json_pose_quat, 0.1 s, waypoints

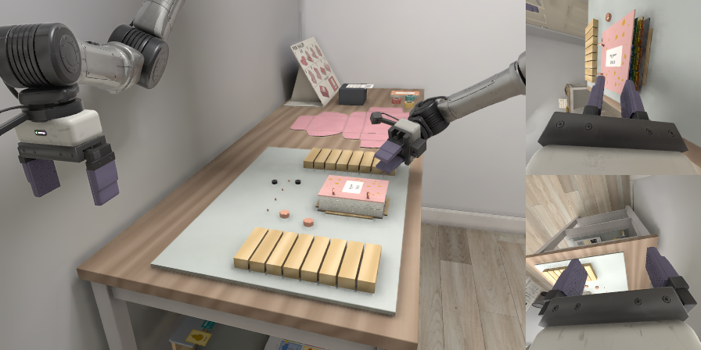R 580 -222 1005, 0 0 -100, 0 -100 0, 94. L 38 148 861, 73 -53 -43, -45 10 -89, 28. Base. Camera 949 199 1224, -85 -34 -40, -34 94 -6
{"right": {"position": [0.580, -0.222, 1.005], "rotation": [0.000, -1.000, 0.000, 0.000], "gripper": 0.094}, "left": {"position": [0.038, 0.148, 0.861], "rotation": [0.199, -0.453, 0.713, -0.497], "gripper": 0.028}, "base": [0.000, 0.000, 0.000]}

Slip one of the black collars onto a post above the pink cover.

{"left": {"position": [0.037, 0.131, 0.863], "rotation": [0.194, -0.457, 0.717, -0.490]}, "base": [0.001, 0.000, 0.000]}
